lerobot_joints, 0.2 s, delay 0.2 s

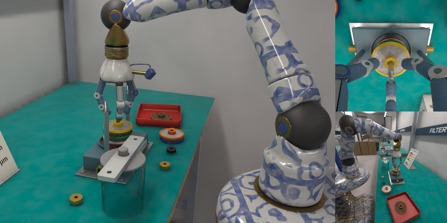R joints 72 37 69 95 -36 73 -40, 477 -192 144, 0 0 -100, 72 69 0, 41, tips 0 -30 147, 24 14 146, -24 13 146. Torso joints 421. Base. Camera 393 639 475, -6 -93 -36, -100 4 5
{"j1.pos": 71.8, "j2.pos": 37.1, "j3.pos": 68.7, "j4.pos": 95.1, "j5.pos": -36.0, "j6.pos": 73.4, "j7.pos": -39.5, "grip.pos": 29, "thumb_x.pos": 0.0, "thumb_y.pos": -30.0, "thumb_z.pos": 146.7, "index_x.pos": 24.0, "index_y.pos": 13.8, "index_z.pos": 146.4, "middle_x.pos": -23.7, "middle_y.pos": 13.4, "middle_z.pos": 146.1, "t1.pos": 420.6, "forward.pos": 0.0, "left.pos": 0.0, "turn_left.pos": 0.0}

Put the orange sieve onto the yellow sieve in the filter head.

{"j1.pos": 76.7, "j2.pos": 32.7, "j3.pos": 73.8, "j4.pos": 87.5, "j5.pos": -31.4, "j6.pos": 83.6, "j7.pos": -45.3, "grip.pos": 28, "thumb_x.pos": 0.0, "thumb_y.pos": -28.9, "thumb_z.pos": 146.6, "index_x.pos": 24.3, "index_y.pos": 13.8, "index_z.pos": 146.3, "middle_x.pos": -23.4, "middle_y.pos": 13.2, "middle_z.pos": 145.7, "t1.pos": 421.0, "forward.pos": -0.1, "left.pos": 0.0, "turn_left.pos": 0.0}
